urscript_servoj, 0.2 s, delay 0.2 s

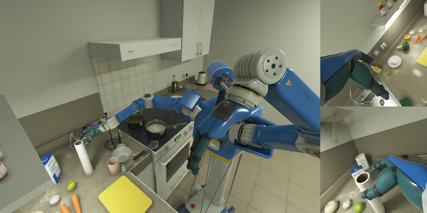R joints 64 76 -69 77 -147 42 -37, 773 -498 275, 81 23 -54, 27 -96 0, 73, tips 15 3 125, 21 90 126, 4 92 125. L joints 127 75 -77 76 99 -97 31, 549 269 637, 0 0 -100, -100 0 0, 96, tips 15 12 123, 21 -106 124, 4 -106 125. Torso joints 729. Base. Camera 793 416 910, -51 -72 -47, -81 59 -3
servoj([1.1151, 1.3325, -1.1996, 1.3487, -2.5647, 0.7284, -0.6495]) # right
rq_move(62) # right
set_thumb([0.015, 0.003, 0.125]) # right
set_index([0.021, 0.090, 0.126]) # right
set_middle([0.004, 0.092, 0.125]) # right
servoj([2.2193, 1.3051, -1.3417, 1.3264, 1.7364, -1.6969, 0.5370]) # left
rq_move(0) # left
set_thumb([0.015, 0.012, 0.123]) # left
set_index([0.021, -0.106, 0.124]) # left
set_middle([0.004, -0.106, 0.125]) # left
set_torso([0.729])
set_base([0.000, 0.000, 0.0000])

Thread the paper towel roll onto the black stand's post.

servoj([1.1426, 1.2239, -1.2469, 1.2135, -2.5958, 0.6890, -0.6303]) # right
rq_move(85) # right
set_thumb([0.015, 0.006, 0.125]) # right
set_index([0.021, 0.085, 0.126]) # right
set_middle([0.004, 0.084, 0.125]) # right
servoj([2.2206, 1.3064, -1.3411, 1.3291, 1.7370, -1.6982, 0.5386]) # left
